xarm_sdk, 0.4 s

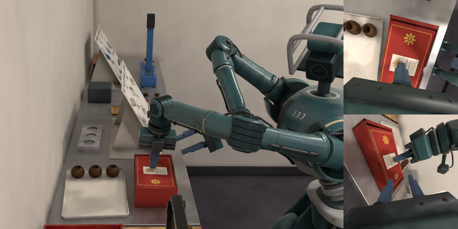R 460 -26 1015, 91 -1 -42, 42 -1 91, 40. L 555 17 968, 9 -18 -98, -100 0 -10, 0. Base. Camera 660 1391 1633, -11 -93 -34, -99 10 5
right.set_servo_cartesian([460.4, -26.1, 1015.2, 115.0, -0.4, 89.3])
right.set_gripper_position(311)
left.set_servo_cartesian([554.9, 17.1, 967.9, -174.4, -10.5, -91.3])
left.set_gripper_position(0)
base.move(0.0, 0.0, 0.0)

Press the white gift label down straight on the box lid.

right.set_servo_cartesian([443.8, -78.4, 1038.5, 115.1, -0.3, 89.1])
left.set_servo_cartesian([544.3, 17.6, 955.6, -174.4, -10.5, -91.3])
base.move(0.1, 0.0, 0.0)
